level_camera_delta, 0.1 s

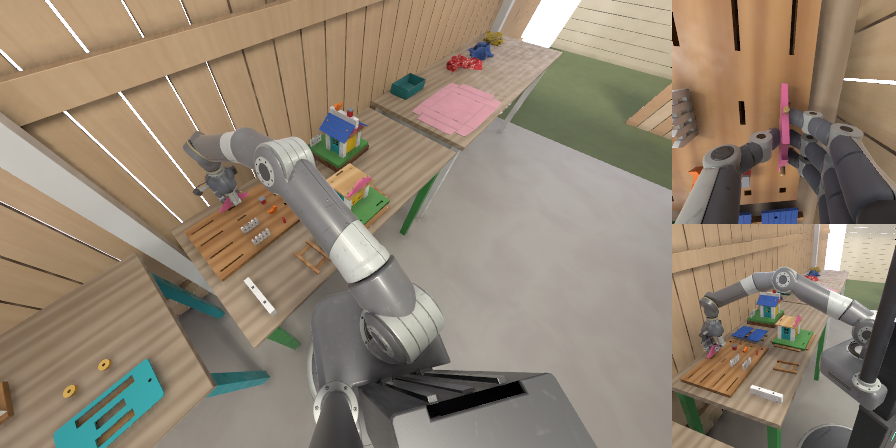R -434 736 592, -8 99 8, -71 -12 69, 2, tips 0 -14 175, 30 10 178, 0 11 178, -30 11 178. Base. Camera 812, 0 84 54, 100 0 0

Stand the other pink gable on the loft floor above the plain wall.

R551473511500500500498t500527486i500484493m500484493r500486493 B500500500
